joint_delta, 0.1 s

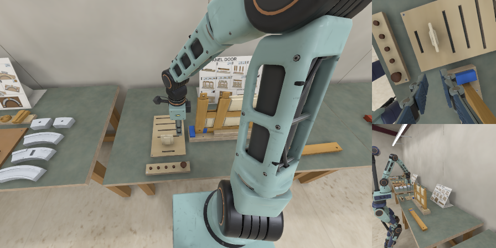R joints 9 20 33 124 -17 40 128, 389 131 178, 0 0 -100, 100 -4 0, 26. Torso joints 360. Base. Camera -5 129 729, 61 -5 -79, -8 -100 0

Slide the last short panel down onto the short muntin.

R422563476457461487567500 B500500500
